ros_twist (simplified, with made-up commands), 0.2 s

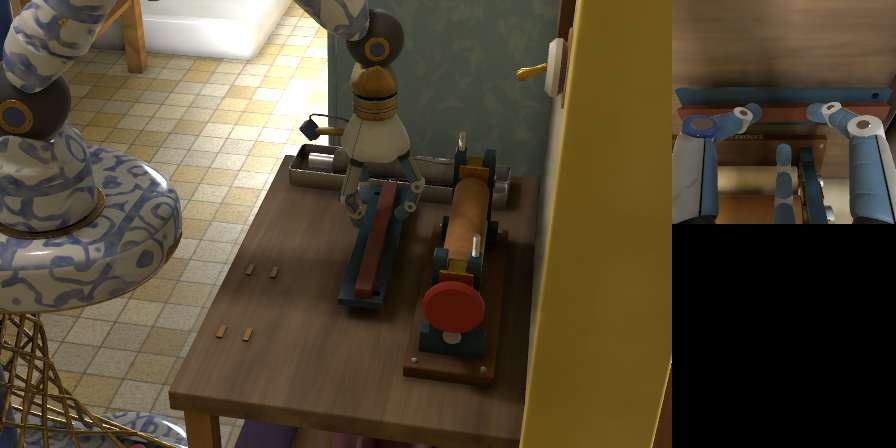R 507 101 84, 2 0 -100, 47 88 1, 54, tips 0 -35 147, 30 18 146, -30 17 146. Base. Camera 726 -1081 840, -19 82 -55, 97 22 0

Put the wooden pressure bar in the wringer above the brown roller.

twist: {linear: {x: -0.005, y: -0.004, z: -0.034}, angular: {x: 0.00, y: 0.00, z: 0.00}}
gripper: {position: 0.054}
thumb: {thumb_x: 0.000, thumb_y: 0.000, thumb_z: 0.000}
index: {index_x: 0.000, index_y: 0.000, index_z: 0.000}
middle: {middle_x: 0.000, middle_y: 0.000, middle_z: 0.000}
cmd_vel: {linear: {x: 0.000, y: 0.000}, angular: {z: 0.00}}
